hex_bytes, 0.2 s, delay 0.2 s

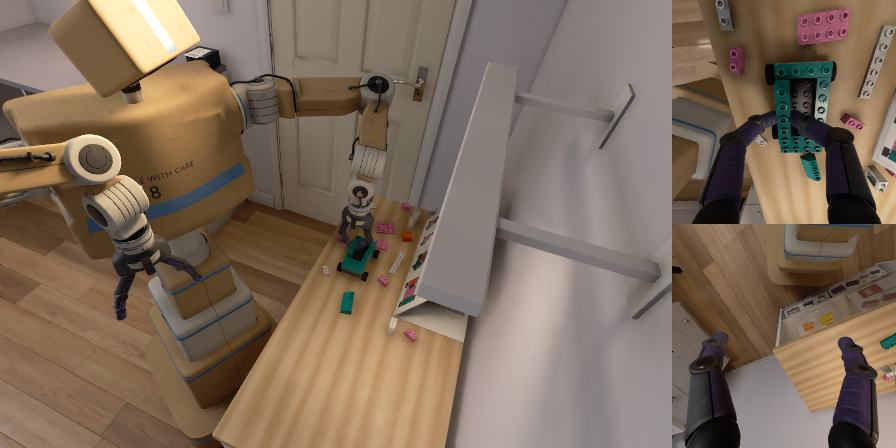R -316 617 423, 0 100 0, 77 0 64, 126, tips 0 -74 146, 0 74 147. L 92 810 749, -1 100 3, 91 2 -42, 9, tips 0 12 145, 0 -13 146. Base. Camera 1660, 3 70 72, 100 -5 0

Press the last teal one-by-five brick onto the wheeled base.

8008008008008008000008008008008008008007FF804820800800800FFF800800800800800800800800800
